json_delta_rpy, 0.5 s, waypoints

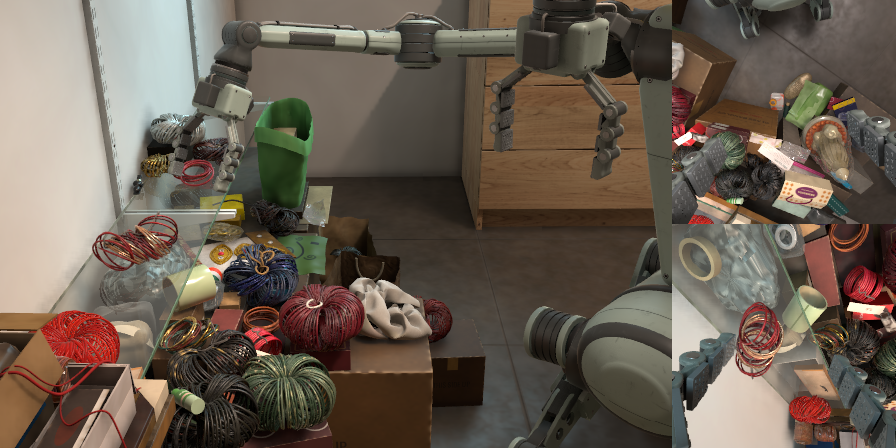R 578 -648 623, 47 3 -88, -17 98 -5, 96. L 479 -50 776, 0 0 -100, 0 100 0, 116. Camera 1214 410 1089, -60 -68 -42, -74 67 -3

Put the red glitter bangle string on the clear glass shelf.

{"right": {"position": {"x": -5.2, "y": 3.6, "z": 5.0}, "rotation": {"roll": 0.5, "pitch": 0.2, "yaw": 0.3}}, "left": {"position": {"x": 0.1, "y": -0.3, "z": -0.2}, "rotation": {"roll": 0.0, "pitch": -0.1, "yaw": 0.0}}}
